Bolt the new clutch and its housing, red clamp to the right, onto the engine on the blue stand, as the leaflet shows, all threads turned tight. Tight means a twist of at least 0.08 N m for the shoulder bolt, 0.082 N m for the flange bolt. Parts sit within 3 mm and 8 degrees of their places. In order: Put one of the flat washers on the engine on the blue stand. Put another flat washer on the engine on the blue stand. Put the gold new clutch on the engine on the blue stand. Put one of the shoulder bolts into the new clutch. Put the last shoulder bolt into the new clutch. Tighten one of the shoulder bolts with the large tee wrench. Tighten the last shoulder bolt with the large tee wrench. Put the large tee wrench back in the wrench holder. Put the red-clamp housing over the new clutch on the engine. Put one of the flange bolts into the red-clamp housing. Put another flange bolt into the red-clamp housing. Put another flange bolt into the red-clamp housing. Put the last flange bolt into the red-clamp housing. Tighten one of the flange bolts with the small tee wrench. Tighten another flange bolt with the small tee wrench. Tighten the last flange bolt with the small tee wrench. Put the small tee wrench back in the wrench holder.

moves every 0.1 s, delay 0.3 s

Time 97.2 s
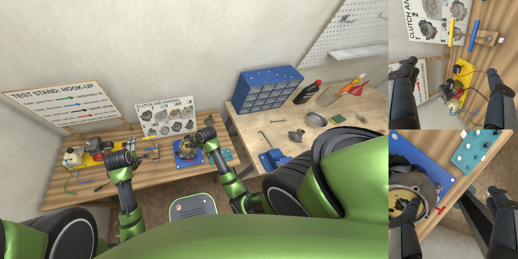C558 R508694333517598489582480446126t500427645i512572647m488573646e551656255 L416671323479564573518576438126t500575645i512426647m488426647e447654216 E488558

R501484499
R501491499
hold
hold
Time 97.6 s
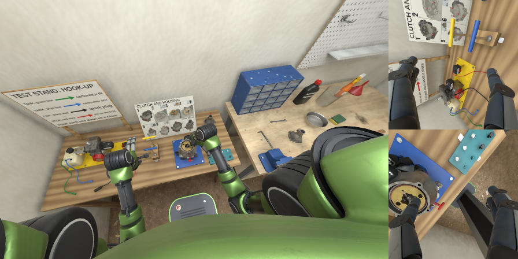C558 R507686333517598489582479446126t500426645i512572647m488573646e550656257 L416671323479564573518576438126t500575645i512426647m488426647e447654216 E488558

hold
hold
hold
Ri500501500m500501500
Rt500499500
Ri500501500
Ri500501500
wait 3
R506503499501501501500t500505500i500495500m500495500
R513508499502502501500t500513500i500487500m500487500
R527518498503504503500t500513500i500488500m500488500
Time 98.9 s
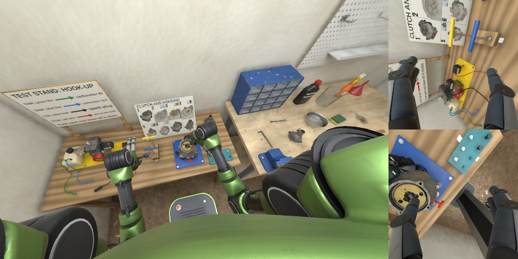C558 R508685333517598488581479446126t500425645i512574646m488574646e550656257 L416671323479564573518576438126t500575645i512426647m488426647e447654216 E488558

R539526498504506504500t500512500i500489500m500488500
R549533497504507505500t500512500i500488500m500488500
R554536497505508505500t500512500i500488500m500488500
R556538497505509505500t500512500i500488500m500488500
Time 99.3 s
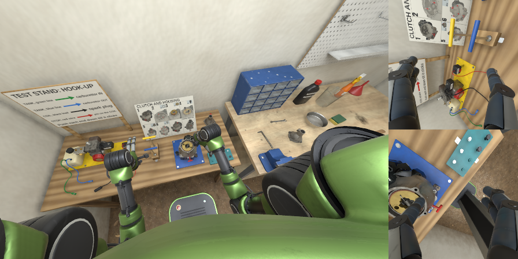C558 R513689333515598490580482443108t500437645i512562647m488561647e551656254 L416671323479564573518576438126t500575645i512426647m488426647e447654216 E488558

R557539497505509505500t500512496i500488497m500488496
R557539497505509505500t500512491i500488492m500488491
R555538497505509505500t500514485i500487487m500487485
R546532498505507504500t500512488i500488487m500489488
